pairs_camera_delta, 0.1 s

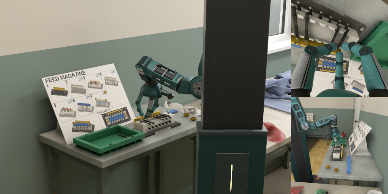R 0 77 2065, -22 91 34, -76 5 -64, 14, tips 0 -16 152, 13 7 153, -13 8 152. Base. Camera 707, 0 -96 -27

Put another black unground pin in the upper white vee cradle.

position x=-22 y=-10 z=-27 rotation rx=+0.5 ry=+4.8 rz=+16.4 grip=+1 thumb thumb_x=+0 thumb_y=+0 thumb_z=+0 index index_x=+0 index_y=+0 index_z=+0 middle middle_x=+0 middle_y=+0 middle_z=+0 | base forward=+0 left=+0 turn_left=+0.0
